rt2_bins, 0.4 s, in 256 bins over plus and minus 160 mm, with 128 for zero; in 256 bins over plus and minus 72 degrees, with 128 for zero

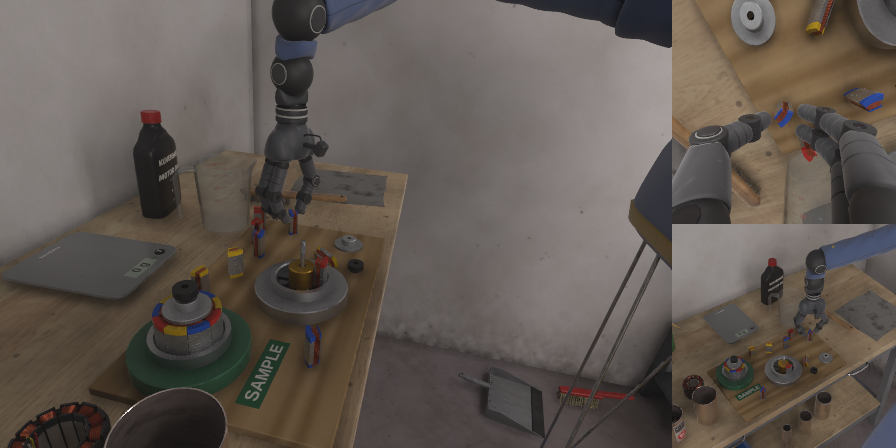R 766 -137 68, -1 0 -100, 43 90 -1, 33, tips 0 -28 177, 15 27 178, -15 27 178. Camera 494 572 399, 21 -88 -43, -96 -27 7

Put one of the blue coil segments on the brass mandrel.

0 128 128 128 128 128 128 219 128 133 128 128 125 128 128 122 128
